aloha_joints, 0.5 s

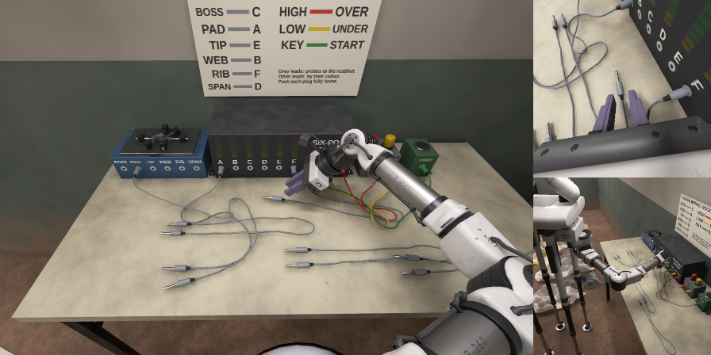R joints 51 83 -88 98 -63 69 -58, 738 132 855, -11 65 -76, 98 18 1, 23. Torso joints 571. Base. Head 20 44. Camera 247 27 1367, 68 24 -69, 34 -94 0
[0.884, 1.441, -1.529, 1.719, -1.106, 1.208, -1.014, 0.20, 0.571, 0.000, 0.000, 0.000, 0.342, 0.761]

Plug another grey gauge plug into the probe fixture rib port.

[0.845, 1.393, -1.588, 1.731, -1.163, 1.148, -1.011, 0.20, 0.571, 0.000, 0.000, 0.000, 0.342, 0.761]
